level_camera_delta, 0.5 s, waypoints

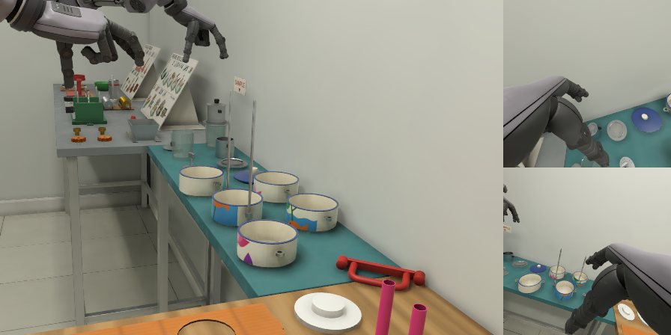R -242 86 838, 22 85 48, 89 -38 25, 96, tips 15 -12 123, 26 105 124, 5 106 125, -11 40 66, -27 38 60. L -121 94 1385, 15 99 -3, -81 10 -57, 96, tips 15 12 123, 26 -105 124, 5 -106 125, -11 -40 66, -27 -38 60. Base. Camera 414, 1 28 96, 100 -5 0

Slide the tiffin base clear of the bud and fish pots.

R500500500500500500500t500500500i500500500m500500500r500500500l500500500 L500500500500500500500t500500500r500501501l500500500 B534430678
